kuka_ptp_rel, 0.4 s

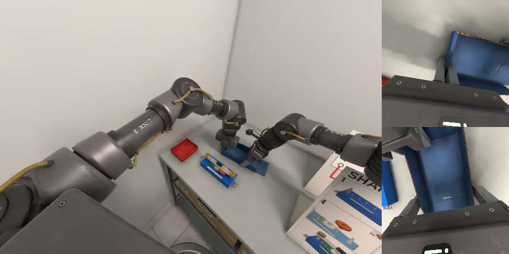R joints 89 14 -106 72 -56 10 74, 622 -71 867, 7 31 -95, 97 -23 0, 110. L joints 97 -5 -127 60 -57 20 -32, 630 47 865, 8 -1 -100, -23 -97 -1, 6. Torso joints 730. Base. Camera 126 34 1435, 69 31 -65, 40 -91 0

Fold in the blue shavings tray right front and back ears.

R: PTP_REL {A1 1.32, A2 4.07, A3 -0.15, A4 4.37, A5 -2.34, A6 -0.71, A7 -0.25}
L: PTP_REL {A1 0.16, A2 0.08, A3 0.12, A4 0.22, A5 -0.10, A6 -0.03, A7 0.07}
L: GRIP(0.0)
